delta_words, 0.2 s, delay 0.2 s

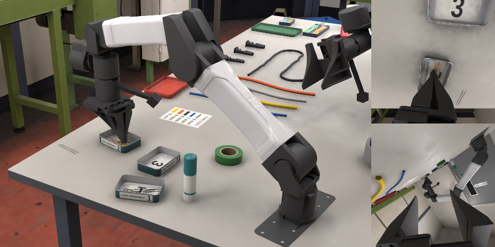R 333 467 1189, -83 27 -49, 39 -34 -85, 75. L -138 546 1043, 1 100 -1, -65 0 -76, 0. Camera 1413, 0 44 90, 100 -1 0

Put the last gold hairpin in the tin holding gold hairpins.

R right 0 L right 1 down 3 near 1 tipaway 0 open 13
